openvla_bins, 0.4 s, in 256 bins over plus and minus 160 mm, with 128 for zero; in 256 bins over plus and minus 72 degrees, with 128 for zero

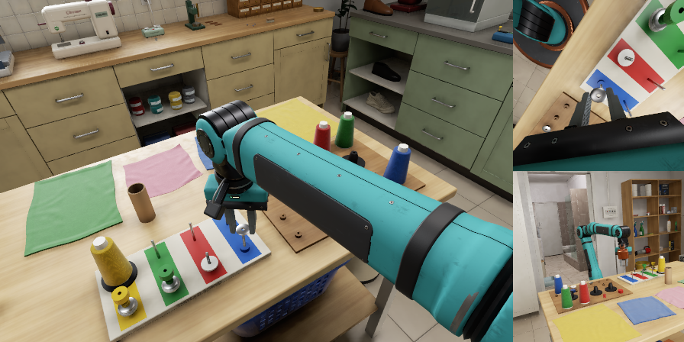R -28 112 625, 7 77 63, -99 -2 13, 29. Camera 579, -6 -78 -63

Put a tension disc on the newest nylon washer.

90 142 118 128 128 128 43
